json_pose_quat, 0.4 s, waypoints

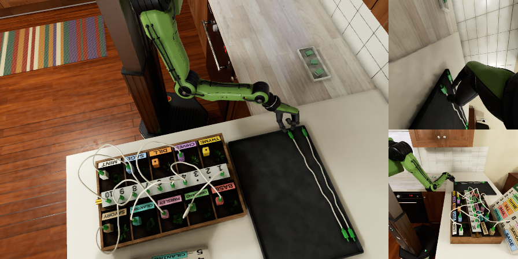R 618 -336 968, 31 -58 -75, 91 42 5, 7, tips 15 31 124, 16 63 126, 7 43 74, -10 40 66. Base. Camera 311 -845 1934, -8 42 -90, 99 14 -2
{"arm": {"position": [0.618, -0.336, 0.968], "rotation": [0.307, 0.513, 0.783, -0.168], "gripper": 0.007, "thumb": [0.015, 0.031, 0.124], "index": [0.016, 0.063, 0.126], "middle": [0.007, 0.043, 0.074], "ring": [-0.010, 0.040, 0.066]}, "base": [0.000, 0.000, 0.000]}

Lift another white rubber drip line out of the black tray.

{"arm": {"position": [0.645, -0.354, 0.953], "rotation": [0.309, 0.512, 0.782, -0.177], "gripper": 0.008, "index": [0.015, 0.063, 0.126], "middle": [0.006, 0.043, 0.074], "ring": [-0.010, 0.041, 0.065]}}
